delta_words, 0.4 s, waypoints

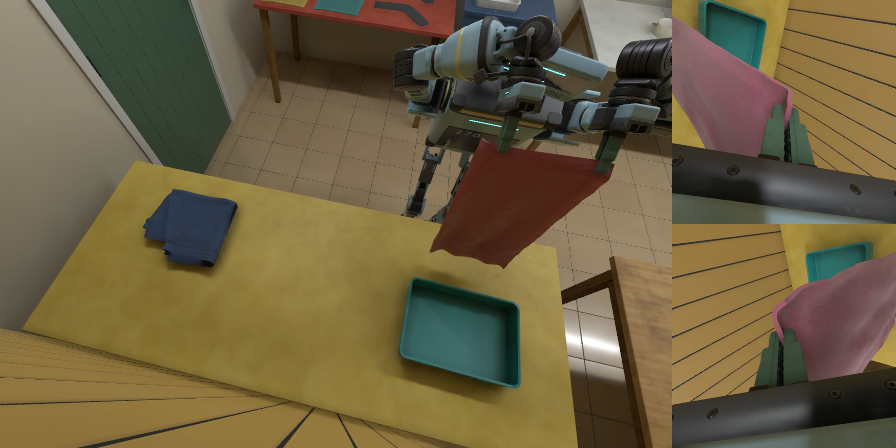R 372 515 468, -16 70 -69, 16 71 68, 3. L 571 519 420, -16 71 -69, -15 -71 -69, 3. Base. Camera 1126, 2 88 47, 100 -3 0

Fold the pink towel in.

R left 2 down 1 near 1 tipaway 0 close 3 L down 1 near 1 tipnear 1 close 3 B514454501
